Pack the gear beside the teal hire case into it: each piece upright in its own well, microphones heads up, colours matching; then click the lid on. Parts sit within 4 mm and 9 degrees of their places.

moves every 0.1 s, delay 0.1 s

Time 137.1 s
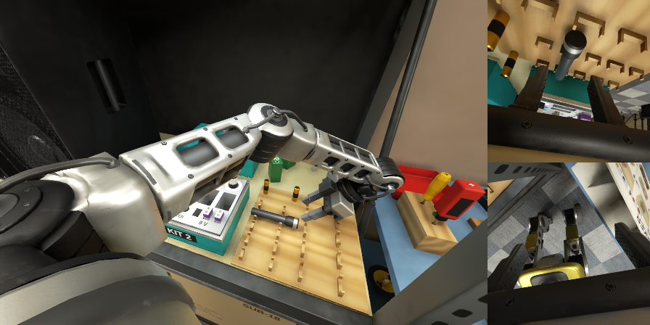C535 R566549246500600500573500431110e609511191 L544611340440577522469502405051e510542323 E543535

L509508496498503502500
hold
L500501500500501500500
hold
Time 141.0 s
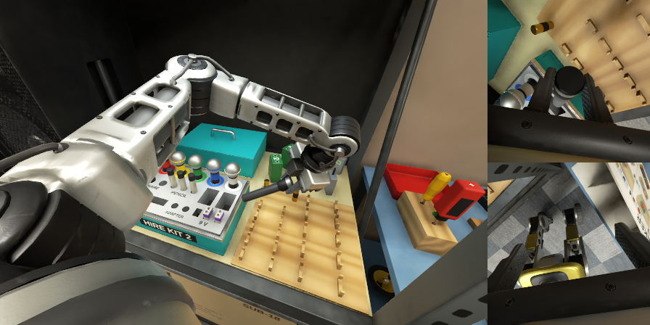C535 R566549246500600500573500431110e610511190 L527590349475589539521544413033e472522341 E543535

L477481507506488488500
L475483507506488489500
L473484506506487489500e463496498
L472486505506486489500e463497496
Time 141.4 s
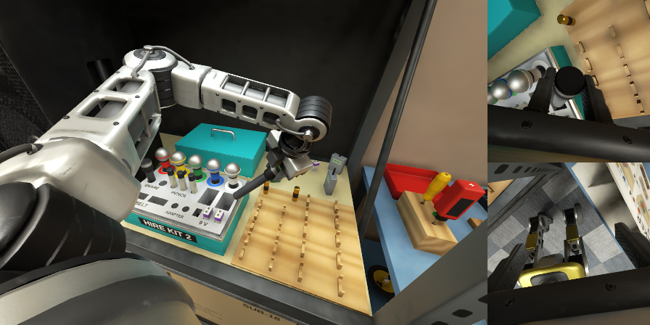C535 R566549246500600500573500431110e610511190 L517582352485588544546546424033e456520341 E543535

L470488505505486489500
L469489505505485490500
L469490505505485490500
L468492504505485491500
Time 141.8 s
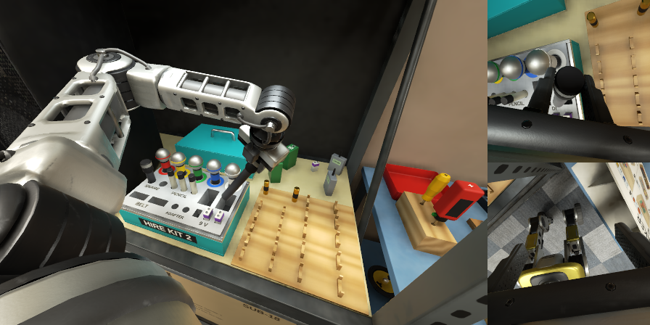C535 R566549246500600500573500431110e610511190 L504577354490587549569541441033e438522339 E543535

L467492504505484491500
L466493504505484492500
L465495504504484493500
L465496503504484493500
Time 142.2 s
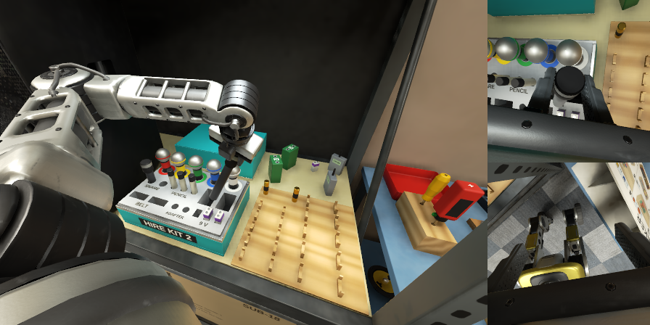C535 R566549246500600500573500431110e610511190 L489574356491584553586533462033e422527333 E543535

L465496503505483493500
L465497503505483494500
L464498502505483495500
L464499502505482495500
